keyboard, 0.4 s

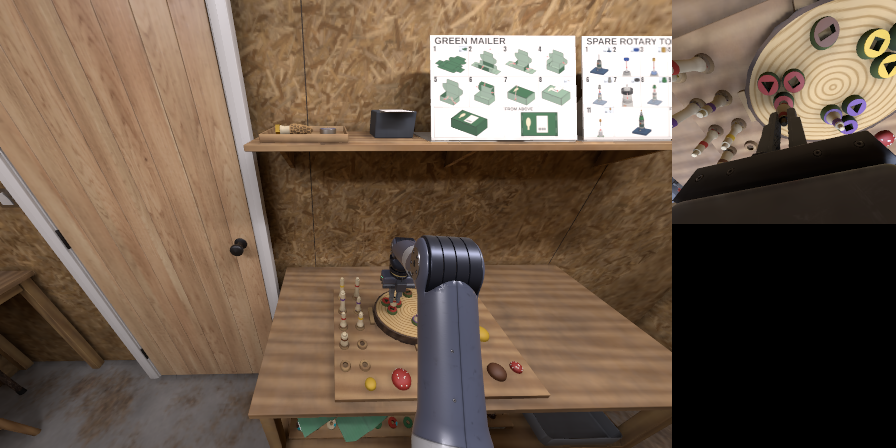R 213 640 580, 0 100 -1, 100 0 2, 13. Base. Camera 760, 0 49 87, 100 0 0

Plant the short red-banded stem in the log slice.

> f1 x13
